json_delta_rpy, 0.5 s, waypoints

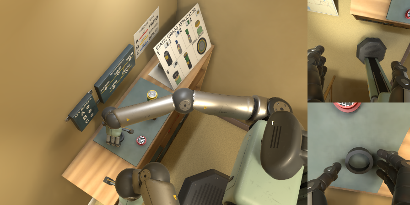R 672 11 45, 0 -1 -100, -20 98 -1, 71, tips 0 -45 145, 23 43 147, 0 44 147, -23 44 147. L 409 263 345, 0 0 -100, 0 -100 0, 126, tips 0 76 145, 23 -74 147, 0 -74 147, -23 -74 147. Base. Camera 300 349 1234, 21 -43 -88, -90 -44 0

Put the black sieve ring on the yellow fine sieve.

{"right": {"position": {"x": 0.2, "y": 0.2, "z": -12.1}, "rotation": {"roll": 0.0, "pitch": 0.0, "yaw": -0.1}, "grip": 0.54, "thumb": {"thumb_x": 0.0, "thumb_y": 3.0, "thumb_z": 0.0}, "index": {"index_x": 0.0, "index_y": -3.0, "index_z": 0.0}, "middle": {"middle_x": 0.0, "middle_y": -3.0, "middle_z": 0.0}, "ring": {"ring_x": 0.0, "ring_y": -3.0, "ring_z": 0.0}}, "left": {"position": {"x": -0.4, "y": -0.4, "z": 0.2}, "rotation": {"roll": 0.1, "pitch": 0.0, "yaw": 0.0}}, "base": {"forward": 0.0, "left": 0.1, "turn_left": 0.0}}
